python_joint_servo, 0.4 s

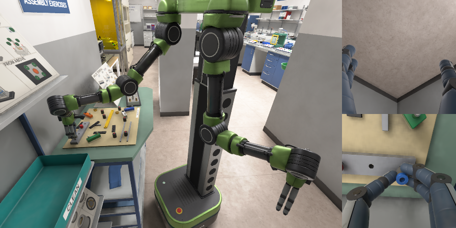R joints -9 42 50 -38 -104 -75, 682 -197 58, 0 0 -100, 21 98 0, 5, tips 0 -10 145, 12 11 146, -12 12 147. L joints 100 0 110 -44 -108 -94, -59 577 49, -4 6 -100, -95 -33 2, 126, tips 0 75 145, 12 -74 147, -12 -74 147. Torso joints 673. Base. Camera 543 725 649, -40 -77 -51, -89 45 2
right.servo_j([-0.150, 0.727, 0.873, -0.671, -1.815, -1.307])
right.gripper.move(0.005)
right.move_thumb(0.000, -0.010, 0.145)
right.move_index(0.012, 0.011, 0.146)
right.move_middle(-0.012, 0.012, 0.147)
left.servo_j([1.746, -0.005, 1.922, -0.762, -1.877, -1.646])
left.gripper.move(0.126)
left.move_thumb(0.000, 0.075, 0.145)
left.move_index(0.012, -0.074, 0.147)
left.move_middle(-0.012, -0.074, 0.147)
torso.move(0.673)
base.move(0.000, 0.000, 0.000)

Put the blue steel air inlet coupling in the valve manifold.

right.servo_j([-0.135, 0.645, 1.167, -0.677, -1.955, -1.317])
right.gripper.move(0.000)
right.move_thumb(0.000, -0.001, 0.141)
right.move_index(0.012, 0.004, 0.144)
right.move_middle(-0.012, 0.003, 0.143)
